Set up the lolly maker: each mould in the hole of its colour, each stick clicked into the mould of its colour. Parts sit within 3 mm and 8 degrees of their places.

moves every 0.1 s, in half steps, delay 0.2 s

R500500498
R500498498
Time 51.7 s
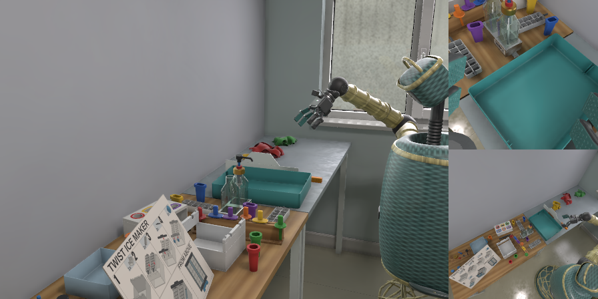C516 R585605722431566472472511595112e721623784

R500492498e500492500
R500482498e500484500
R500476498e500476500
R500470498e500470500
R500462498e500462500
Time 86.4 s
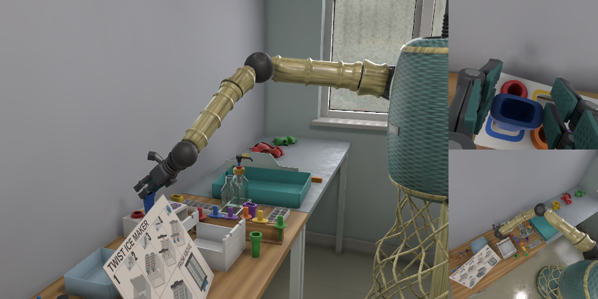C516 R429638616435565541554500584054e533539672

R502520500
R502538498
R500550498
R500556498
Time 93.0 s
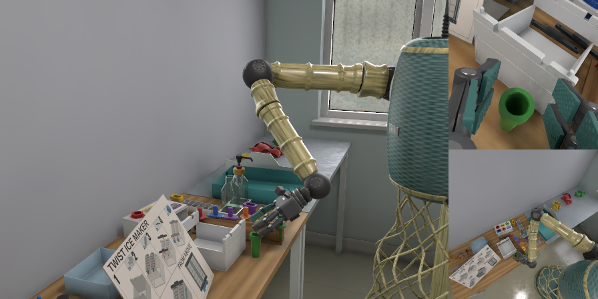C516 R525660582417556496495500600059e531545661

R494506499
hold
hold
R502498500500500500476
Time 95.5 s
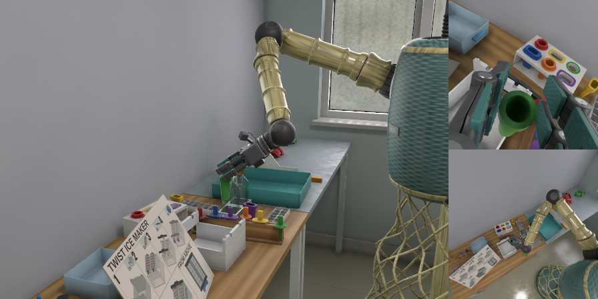C516 R494618605418556509511500599039e545511695

R419500566500512500500
R419500564500514500500
R419500566500514500500
R419504566500512500500
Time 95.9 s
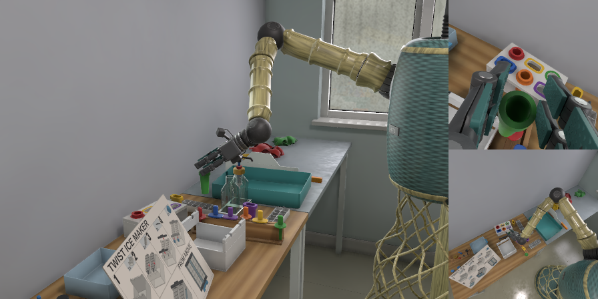C516 R476617619419556517521500598039e548512702

R421510566500512500500
R421518564500512500500
R423528561500512502500
R426538559500512502500
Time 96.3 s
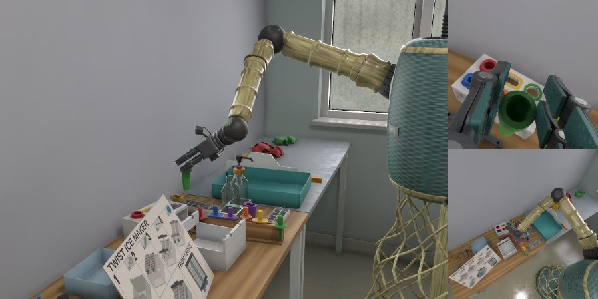C516 R458620634421557525530500595039e548516706

R430548557500512500500
R436554552500510500500
R447552543500508502500
R460544533500506502500
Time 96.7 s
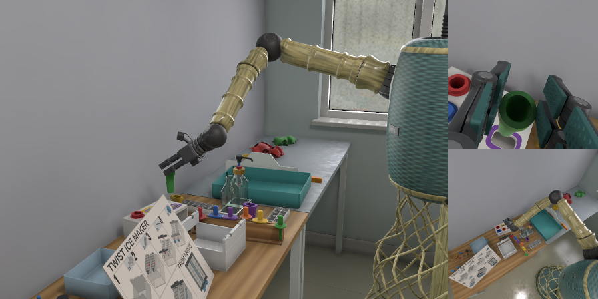C516 R442629647424557532538500592039e545524705

R474532521500504500500
R485520512
R494510503502502500500
R498502496
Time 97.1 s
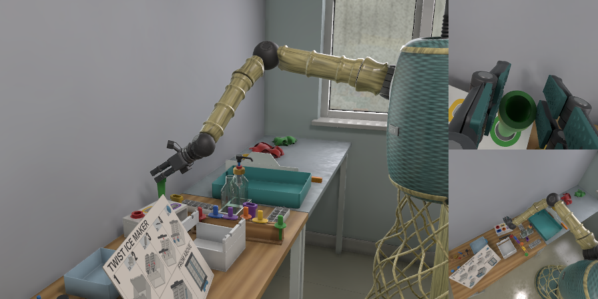C516 R436637653425556534542500591039e543531703

R499500494500500500500
R502498500
R502500500
R502514498
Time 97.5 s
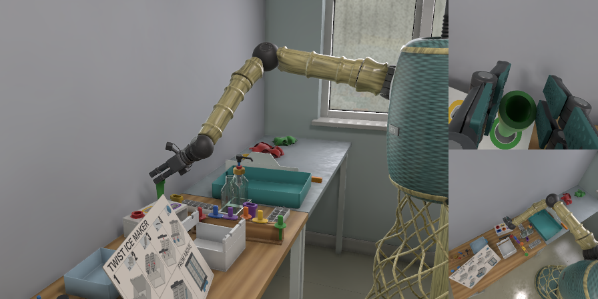C516 R435637652425556535542500591039e542531702

R500530496
R500544500
R502552502
R502556502
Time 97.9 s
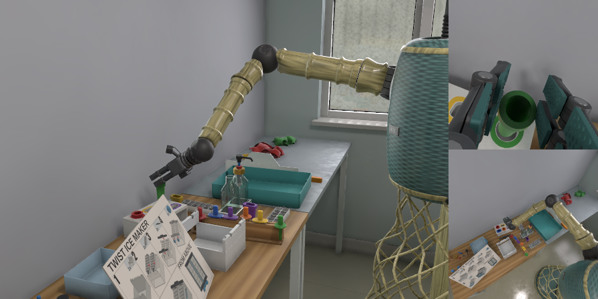C516 R435643652425556535542500591039e541535701

R502556500
R500546498
R502534498
R502524498e495512489
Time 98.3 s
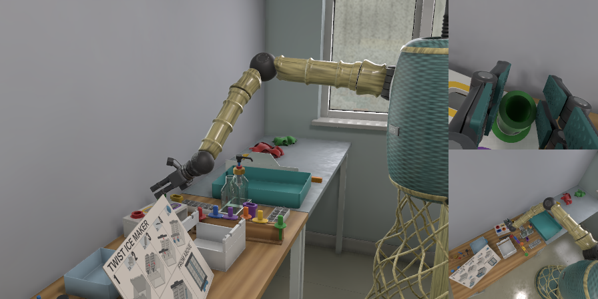C516 R435655653425556535542500591039e539542699

R502516500
R500508500
hold
R500498498
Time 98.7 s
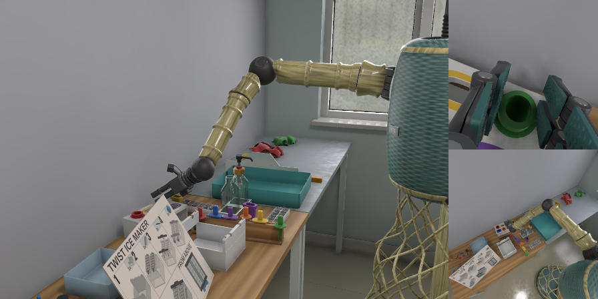C516 R435659653425556535542500591039e538545697

hold
R502498500
hold
R500500500500500500510
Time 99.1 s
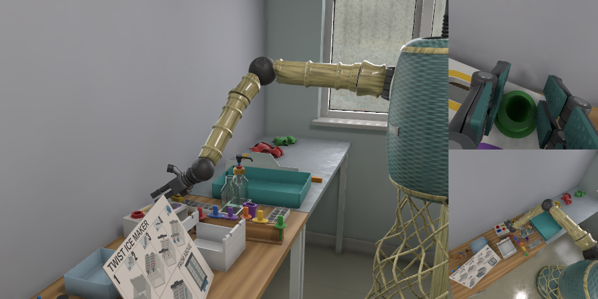C516 R435659652425556535542500591039e538545697

R500500498500500500509
hold
hold
R502498500
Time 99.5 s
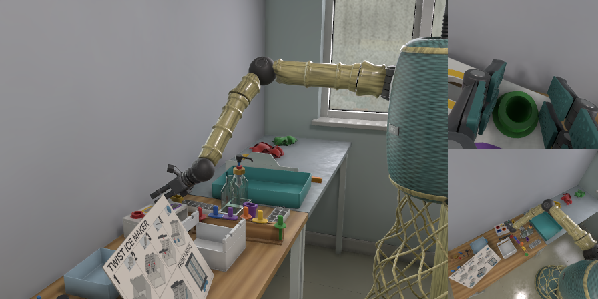C516 R435659652425556535542500591048e538545697

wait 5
R500498498
hold
hold
hold
R506480497
R511458495500500500504
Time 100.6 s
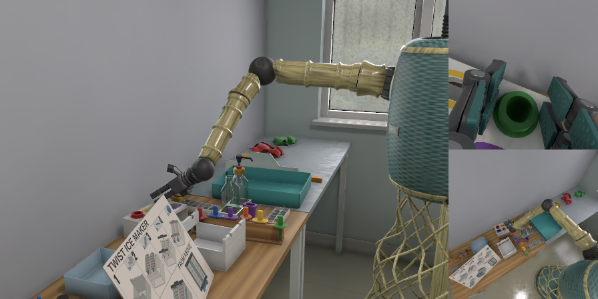C516 R435659652425556535542500591048e538545697

R526434495
R543424493500502500500
R557418491500504500500
R567422490
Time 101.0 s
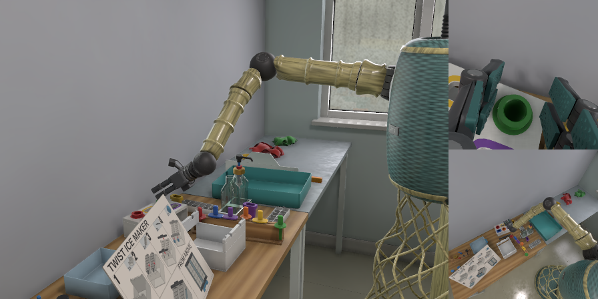C516 R439649652425556535542500591052e541535702

R580432493500504500500
R588444494500506500500
R594456491500506498500
R599466488
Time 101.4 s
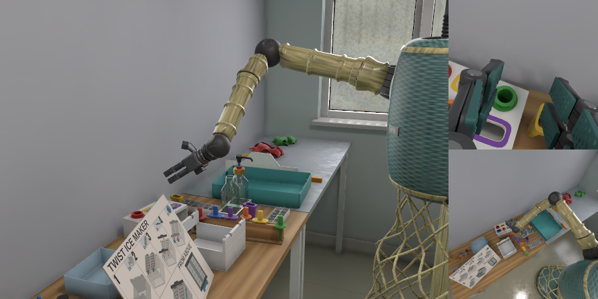C516 R455633650426556536544501590052e547524710

R603478488502506498500e516470514
R604486490
R603492488500506500500
R606498490500506500500
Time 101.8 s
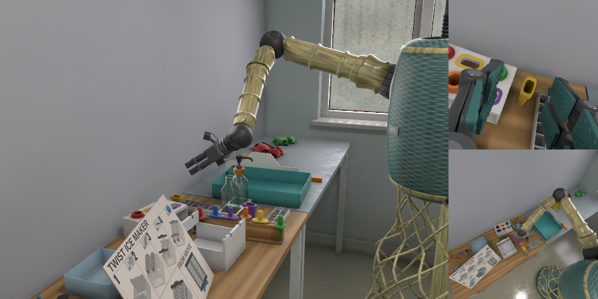C516 R477627648427557539547500588052e551518714

R607500489500506498500
R607502487500506498500
R605508488502506498500
R603518488502506498500
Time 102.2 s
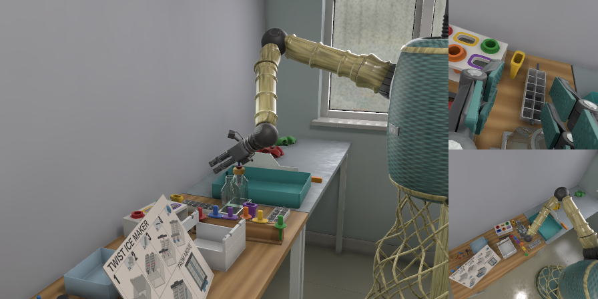C516 R499626646429557541550501587052e552518715

R593540489500506500500
R579562491500504500500
R560582495500504498500e465562460
R538590496
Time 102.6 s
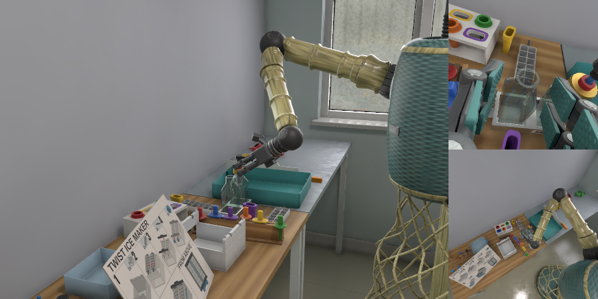C516 R520632643430557543553501585052e548525711

R520584498
R508570499
R502548500
R500530498
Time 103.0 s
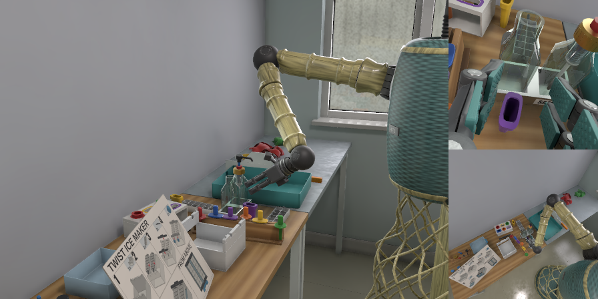C516 R527650643431558544554500584052e542538704

R502514498
R502504498
hold
hold
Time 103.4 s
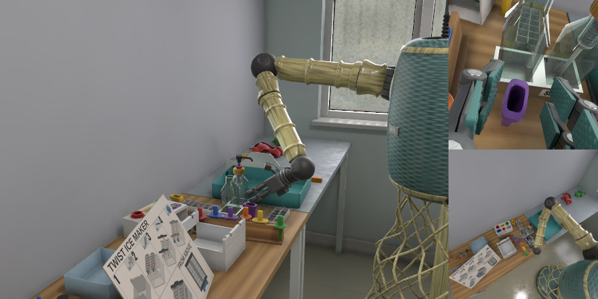C516 R527655643431558544554500584052e541542703

hold
hold
R500500502
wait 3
R490508503500500500494
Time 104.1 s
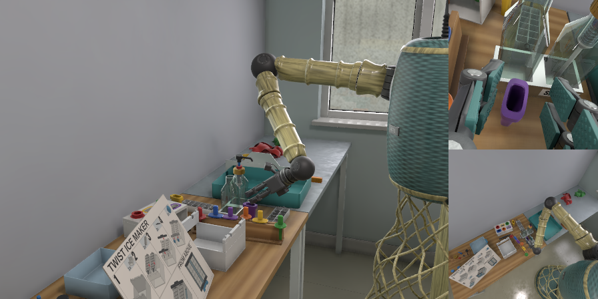C516 R527656643431558544554500584052e541542703

R483516508500498500500
R479522511
R481524510
R487520508
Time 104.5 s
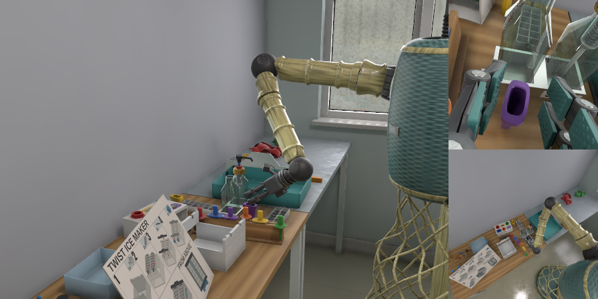C516 R525658644431558543553500585046e541543704

R491512505
R496506502
hold
hold
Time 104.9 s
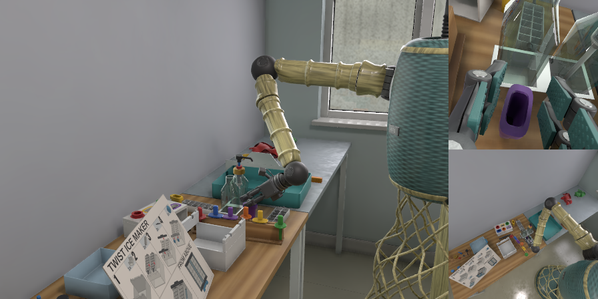C516 R522662646431558543553500585046e541544704

R500498498500500500477
hold
hold
hold
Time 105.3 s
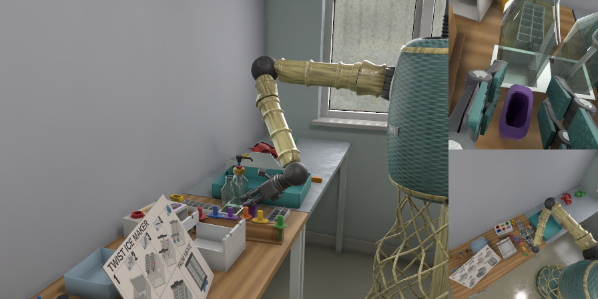C516 R522662646431558543553500585031e541544704

hold
hold
R500480500
R500456500
R502430500e514444514
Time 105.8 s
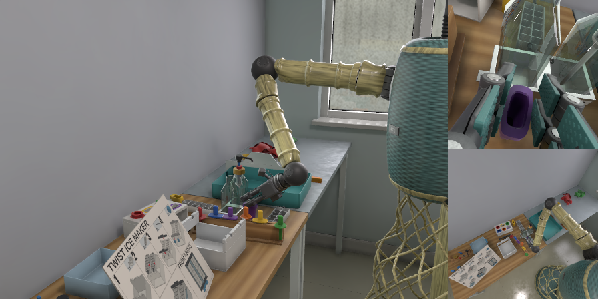C516 R522661646431558543553500585029e542543705

R502410498
R500398498
R500394500
R500392500
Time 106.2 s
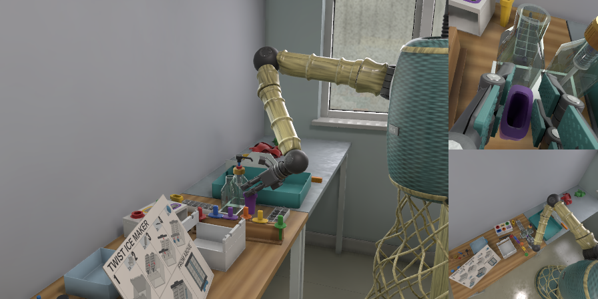C516 R522645646431558543553500585029e546529710

R500392500
R494394501502496502500
R484396500502492502500
R468406498500482500500
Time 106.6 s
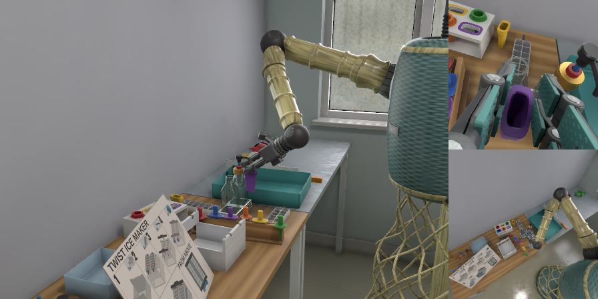C516 R522622646431558543553500585029e555514718

R453422497500472500500
R443444499500466500500
R439466497500464500500
R437484497500462502500e546498551
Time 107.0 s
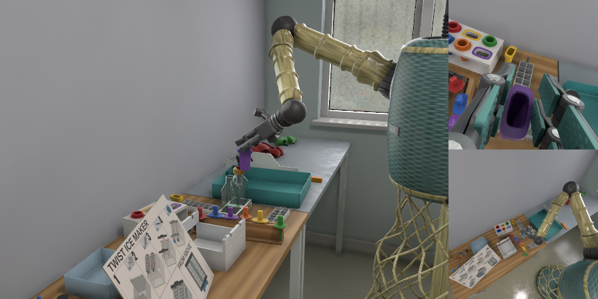C516 R514603645425558532539500592029e568503729

R439494499500462502500
R441498499498462500500
R441500499498462500500
R439500499498462500500
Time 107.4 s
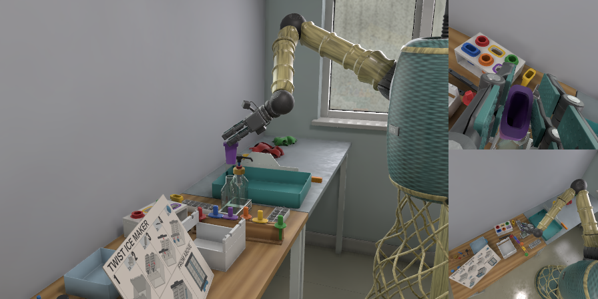C516 R501599645419558511513499599029e577504739

R439502497500462500500
R441502497500460500500
R441502497500462500500
R441502499498462500500
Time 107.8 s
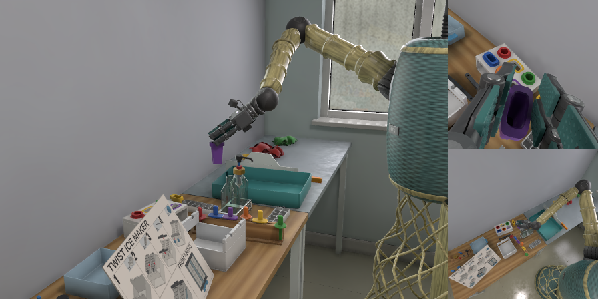C516 R488599645419558488485499599029e582507746

R441502497498462500500
R441508499500462500500
R441518497500462500500
R441536497500464500500
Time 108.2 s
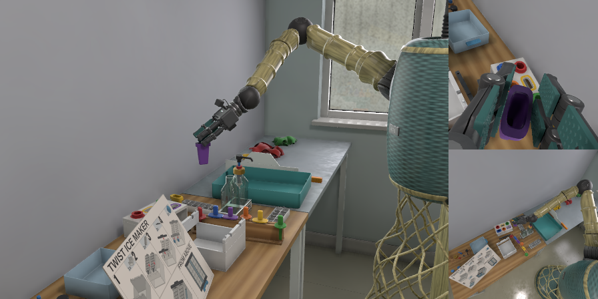C516 R475599644426558465458500591029e582506745

R441554499500464500500
R442574501500464500500
R444588501500464500500
R450596500500468500500
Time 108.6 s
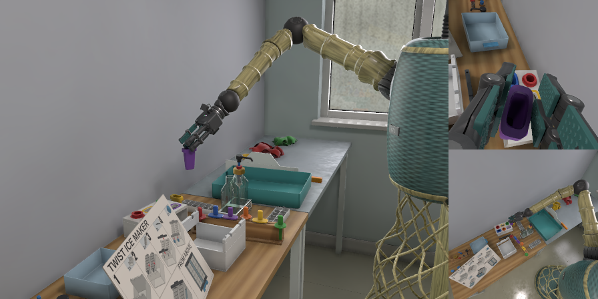C516 R462607644438558447435500576029e573509738

R457596497500474500500
R468588498500480500500
R475572497500482500500
R484552498500488500500
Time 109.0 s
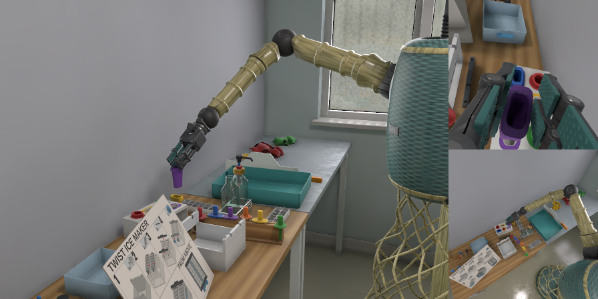C516 R451627644452558434419500559029e561524732

R492534497500494500500
R498516498
hold
hold
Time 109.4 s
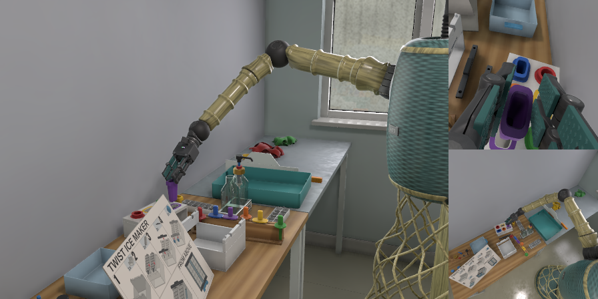C516 R448637644457558430415500552029e558531729

hold
R500514500
R502530502e496530504
R502546504e497542506
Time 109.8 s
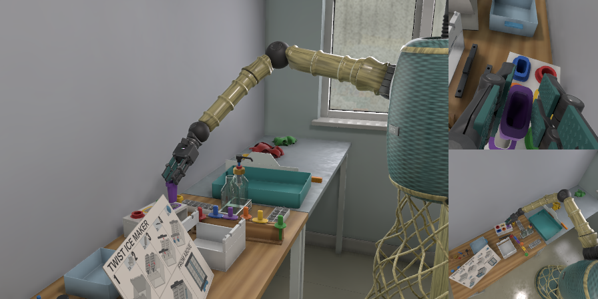C516 R448638644457558431415500552029e557532729

R500554504e494546503
R500558502e494548501
R502558500e494552501
R502548498
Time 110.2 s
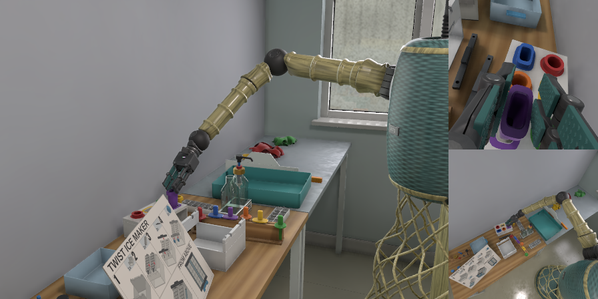C516 R448649645457558430415500552029e556541729

R502536500
R502526500
R502518498
hold
